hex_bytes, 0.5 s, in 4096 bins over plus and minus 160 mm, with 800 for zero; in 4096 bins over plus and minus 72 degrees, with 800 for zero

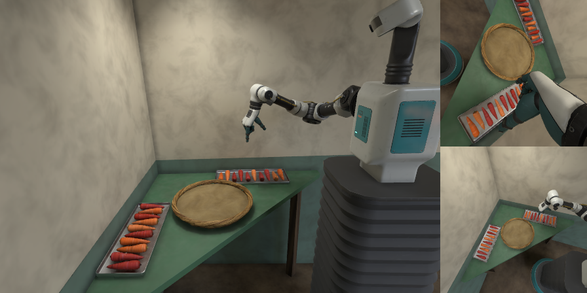R 172 382 1226, 33 91 25, -82 41 -39, 72, tips 15 -12 123, 15 105 124, 6 43 75, -10 40 66, -21 39 60. Base. Camera 717, -2 34 94, 100 5 0

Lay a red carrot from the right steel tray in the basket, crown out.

84085D99383F8147C540B800800800800800800800800800800800800800800800800800800
